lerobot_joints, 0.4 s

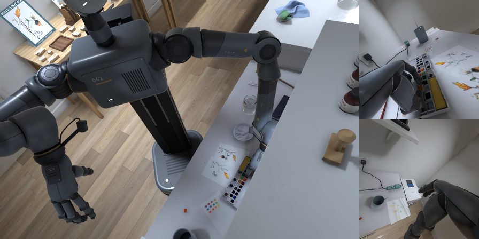R joints 76 69 -42 116 -107 94 -121, 494 -107 1258, 0 0 -100, 100 0 0, 96, tips 17 -13 122, 29 106 123, 6 107 125, -18 107 121. L joints 22 81 -90 89 36 27 32, 380 390 756, 1 -22 -98, -80 58 -14, 3, tips 17 -31 108, 25 -57 109, 6 -44 70, -13 -41 62. Torso joints 756. Base. Camera 710 230 1796, -56 -9 -82, 17 96 -22
{"right_j1.pos": 75.6, "right_j2.pos": 69.5, "right_j3.pos": -41.7, "right_j4.pos": 115.9, "right_j5.pos": -106.6, "right_j6.pos": 94.0, "right_j7.pos": -120.8, "right_grip.pos": 100, "right_thumb_x.pos": 16.8, "right_thumb_y.pos": -12.7, "right_thumb_z.pos": 121.9, "right_index_x.pos": 29.1, "right_index_y.pos": 106.0, "right_index_z.pos": 123.5, "right_middle_x.pos": 5.6, "right_middle_y.pos": 107.0, "right_middle_z.pos": 124.6, "right_ring_x.pos": -18.0, "right_ring_y.pos": 106.8, "right_ring_z.pos": 121.1, "left_j1.pos": 21.6, "left_j2.pos": 80.8, "left_j3.pos": -90.1, "left_j4.pos": 88.6, "left_j5.pos": 35.8, "left_j6.pos": 27.1, "left_j7.pos": 32.0, "left_grip.pos": 3, "left_thumb_x.pos": 16.8, "left_thumb_y.pos": -31.0, "left_thumb_z.pos": 107.7, "left_index_x.pos": 24.8, "left_index_y.pos": -56.8, "left_index_z.pos": 109.0, "left_middle_x.pos": 5.6, "left_middle_y.pos": -44.0, "left_middle_z.pos": 70.0, "left_ring_x.pos": -13.3, "left_ring_y.pos": -41.3, "left_ring_z.pos": 62.2, "t1.pos": 755.5, "forward.pos": 0.0, "left.pos": 0.0, "turn_left.pos": 0.0}

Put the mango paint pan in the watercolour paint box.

{"right_j1.pos": 75.6, "right_j2.pos": 69.5, "right_j3.pos": -41.7, "right_j4.pos": 116.0, "right_j5.pos": -106.6, "right_j6.pos": 94.0, "right_j7.pos": -120.8, "right_grip.pos": 100, "right_thumb_x.pos": 16.8, "right_thumb_y.pos": -12.7, "right_thumb_z.pos": 121.9, "right_index_x.pos": 29.1, "right_index_y.pos": 105.9, "right_index_z.pos": 123.5, "right_middle_x.pos": 5.6, "right_middle_y.pos": 107.0, "right_middle_z.pos": 124.6, "right_ring_x.pos": -18.0, "right_ring_y.pos": 106.8, "right_ring_z.pos": 121.1, "left_j1.pos": 18.9, "left_j2.pos": 81.0, "left_j3.pos": -86.5, "left_j4.pos": 89.9, "left_j5.pos": 38.3, "left_j6.pos": 24.8, "left_j7.pos": 27.4, "left_grip.pos": 0, "left_thumb_x.pos": 17.3, "left_thumb_y.pos": -32.8, "left_thumb_z.pos": 106.9, "left_index_x.pos": 24.9, "left_index_y.pos": -54.4, "left_index_z.pos": 107.8, "left_middle_x.pos": 5.6, "left_middle_y.pos": -44.0, "left_middle_z.pos": 69.9, "left_ring_x.pos": -13.2, "left_ring_y.pos": -41.4, "left_ring_z.pos": 62.1, "t1.pos": 755.5, "forward.pos": -0.1, "left.pos": 0.0, "turn_left.pos": 0.0}
